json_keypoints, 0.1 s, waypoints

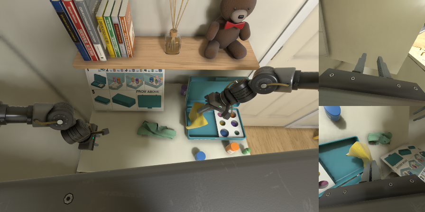R 431 -237 982, 7 57 -82, 10 81 57, 3. L 368 280 887, 14 1 -99, -98 15 -13, 32. Base. Head -6 60. Camera 116 -8 1619, 49 -5 -87, -10 -99 0
{"right": {"points": [422.6, -305.1, 1080.2, 429.5, -246.2, 975.3, 431.8, -227.5, 988.4]}, "left": {"points": [351.1, 279.1, 1006.1, 342.0, 283.9, 883.7, 393.3, 276.2, 890.7]}, "base": [0.0, 0.0, 0.000], "head": [-0.101, 1.052]}

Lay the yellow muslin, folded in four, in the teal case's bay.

{"right": {"points": [424.1, -303.3, 1056.8, 430.5, -246.3, 951.0, 432.6, -229.7, 962.0]}, "left": {"points": [350.8, 279.5, 1006.1, 341.7, 284.2, 883.8, 393.0, 276.5, 890.8]}, "base": [0.7, 0.0, -0.001], "head": [-0.092, 1.042]}
